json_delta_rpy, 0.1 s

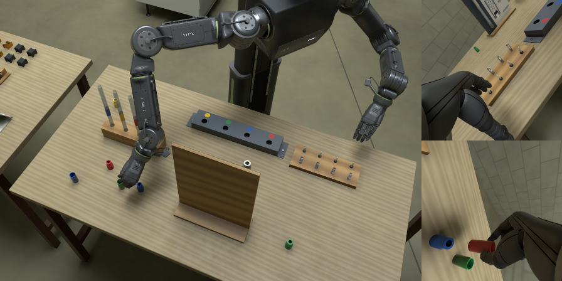R 193 -720 99, -38 -36 -85, 76 -65 -6, 8, tips 13 24 104, 13 53 105, 6 37 56, -8 33 51, -17 33 46. L 416 121 112, 0 0 -100, -40 92 0, 81, tips 13 10 103, 18 -89 104, 3 -90 105, -11 -90 102, -24 -88 86. Base. Camera 914 -795 1287, -50 28 -82, 49 87 0

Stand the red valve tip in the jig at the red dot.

{"right": {"position": {"x": -0.7, "y": 19.6, "z": 2.1}, "rotation": {"roll": 0.7, "pitch": -0.1, "yaw": 4.1}, "grip": 0.00, "little": {"little_x": 0.1, "little_y": 0.0, "little_z": -1.1}}}
